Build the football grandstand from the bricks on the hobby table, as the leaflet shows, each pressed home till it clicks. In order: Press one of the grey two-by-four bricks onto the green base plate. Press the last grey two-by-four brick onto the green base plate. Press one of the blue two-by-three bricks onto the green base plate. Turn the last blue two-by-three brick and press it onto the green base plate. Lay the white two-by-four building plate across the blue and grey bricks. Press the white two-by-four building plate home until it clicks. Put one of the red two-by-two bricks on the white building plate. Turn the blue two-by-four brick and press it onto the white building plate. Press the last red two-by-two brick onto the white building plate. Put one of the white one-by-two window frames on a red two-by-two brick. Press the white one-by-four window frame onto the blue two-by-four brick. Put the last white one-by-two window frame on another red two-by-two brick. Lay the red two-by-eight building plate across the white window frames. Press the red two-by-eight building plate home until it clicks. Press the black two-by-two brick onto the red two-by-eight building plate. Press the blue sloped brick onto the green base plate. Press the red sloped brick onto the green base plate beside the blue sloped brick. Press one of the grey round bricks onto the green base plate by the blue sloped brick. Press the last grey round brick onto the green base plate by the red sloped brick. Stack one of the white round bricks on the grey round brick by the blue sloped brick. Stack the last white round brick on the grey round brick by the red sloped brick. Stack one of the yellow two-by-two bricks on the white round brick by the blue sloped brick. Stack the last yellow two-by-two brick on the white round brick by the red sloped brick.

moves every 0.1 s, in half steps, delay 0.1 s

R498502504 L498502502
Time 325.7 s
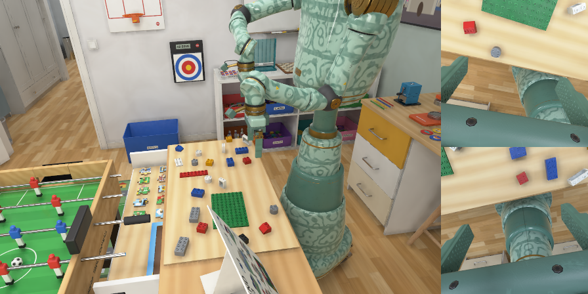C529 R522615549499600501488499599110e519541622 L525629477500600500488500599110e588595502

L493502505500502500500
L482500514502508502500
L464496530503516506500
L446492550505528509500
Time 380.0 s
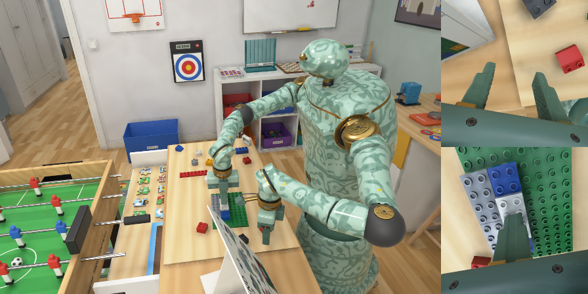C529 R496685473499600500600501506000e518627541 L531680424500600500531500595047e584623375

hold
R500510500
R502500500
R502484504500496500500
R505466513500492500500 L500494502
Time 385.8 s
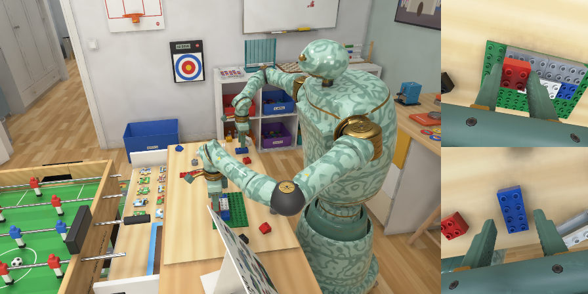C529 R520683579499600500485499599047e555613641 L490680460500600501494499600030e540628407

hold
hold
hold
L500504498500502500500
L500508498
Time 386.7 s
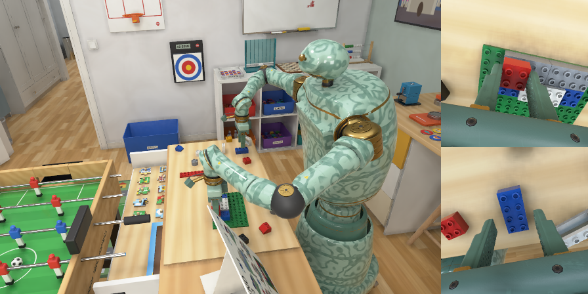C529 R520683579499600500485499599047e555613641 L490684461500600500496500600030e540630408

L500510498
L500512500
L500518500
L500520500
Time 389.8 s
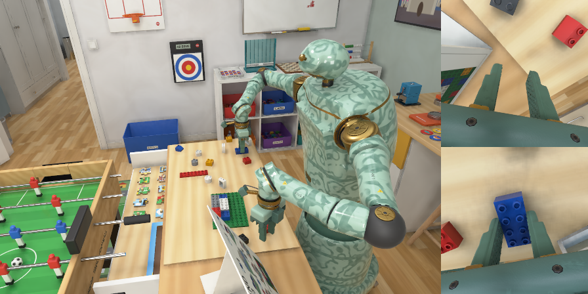C529 R519691579500600501485499599030e553616640 L531679423499600500573500568031e586623375

hold
L500498500
R500496500
R499482492500504500500
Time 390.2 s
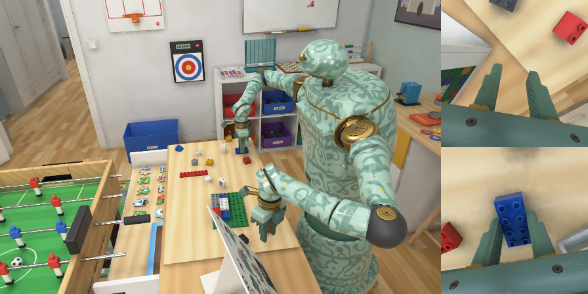C529 R519691579500600501485499599030e553616640 L531679423500600500573500568031e586623375

R496462479500510500500
R489438456500520500500
R480422431500532500500
R474438408500540498500
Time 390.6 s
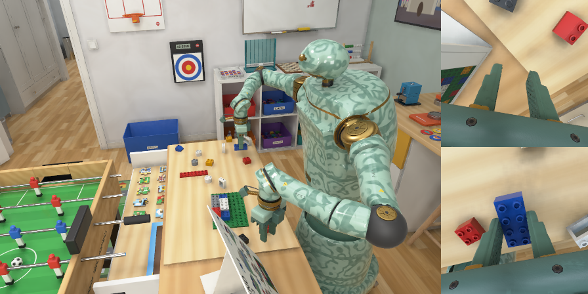C529 R516678570499600501501499600030e545613635 L531679423500600500573500568031e586623375

R470462394498546498500
R468484390498548500500
R468496390498550502500
R468500390498550502500
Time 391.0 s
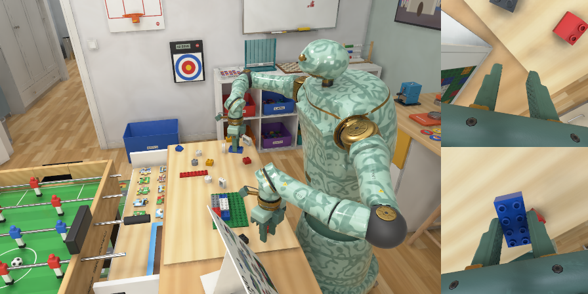C529 R509673546500600501537499593030e525613616 L531679423500600500573500568031e585623375

R468500390498548502500
R467500387498550502500
R466500389498550502500
R466500389498550502500
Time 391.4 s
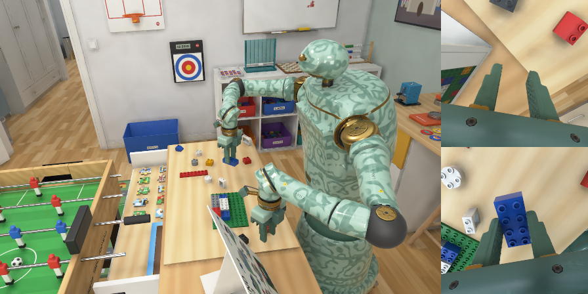C529 R502673521500600501569499573030e514616592 L531679423500600500573500568031e585623375

R466502389498550502500
R468502390498548500500
R466502389498548502500
R466500391500550502500
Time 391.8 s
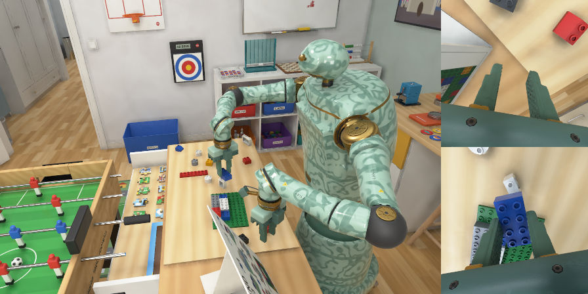C529 R496673500500600501588499547030e511618573 L531679423500600500573500568031e585623375

R466500393500548502500
R469500404498542502500
R475502421498536504500
R484504450500524504500
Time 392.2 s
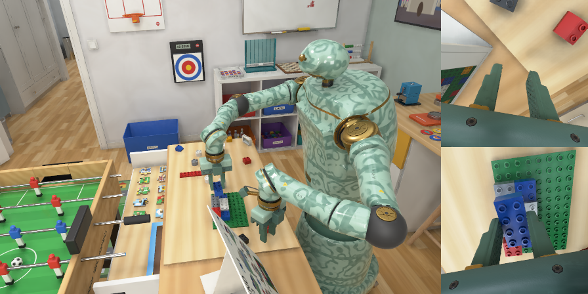C529 R489673476500600501599500511030e516618542 L531679423500600500573500568031e585623375

R491508475500512502500
R493516493
R496520500
R500514500
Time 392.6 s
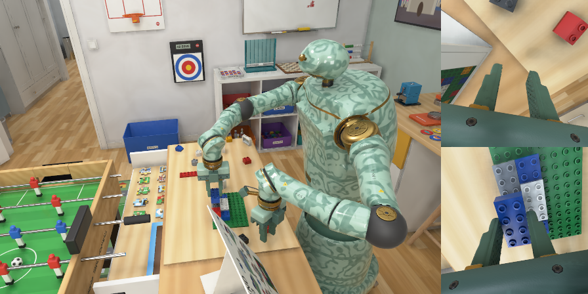C529 R488676472500600501600500506030e519619537 L531679423500600500573500568031e585623375

hold
R500498502
hold
hold
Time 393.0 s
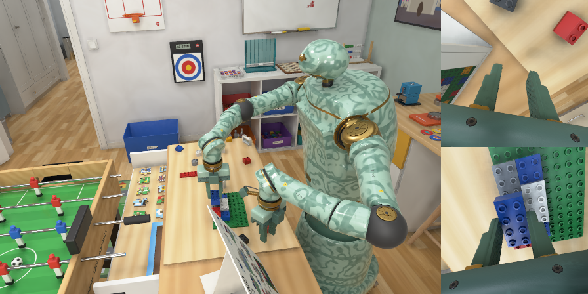C529 R488677472499600501600501506030e519619537 L531679423500600500573500568031e586623375

hold
R500506502
R500512502
R500518500
R500520500
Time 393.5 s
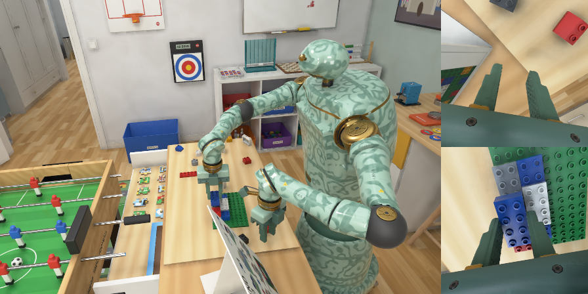C529 R487679473499600501600501506030e519621537 L531679423500600500573500568031e586623375

R502520500
R502516498
R502512498
R502508500
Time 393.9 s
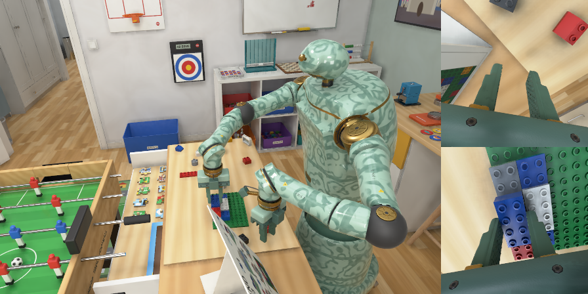C529 R488683472499600501600501506030e519623537 L531679423500600500573500568031e586623375

R502510500
R500514500
R500520500
R500524500
